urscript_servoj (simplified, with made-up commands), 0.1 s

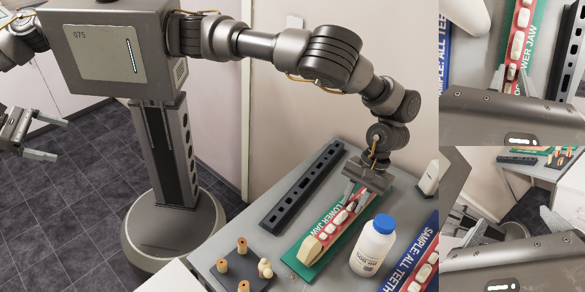R joints 62 41 -50 129 -65 23 -101, 355 -71 252, -31 79 -52, 95 28 -15, 110. L joints 109 53 120 79 68 15 -76, 295 709 71, 28 -20 -94, -58 -81 0, 28. Torso joints 755. Base. Camera 874 498 764, -72 -18 -66, -20 98 -5
right: servoj([1.0793, 0.7234, -0.8756, 2.2466, -1.1421, 0.4071, -1.7548])
right: rq_move(0)
left: servoj([1.8977, 0.9264, 2.0909, 1.3837, 1.1837, 0.2593, -1.3323])
left: rq_move(190)
set_torso([0.755])
set_base([0.000, 0.000, 0.0000])

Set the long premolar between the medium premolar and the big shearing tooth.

right: servoj([1.0781, 0.7250, -0.8754, 2.2464, -1.1417, 0.4079, -1.7566])
left: servoj([1.9206, 0.9050, 2.0532, 1.4201, 1.1956, 0.2469, -1.3465])
set_base([0.000, 0.000, 0.0005])
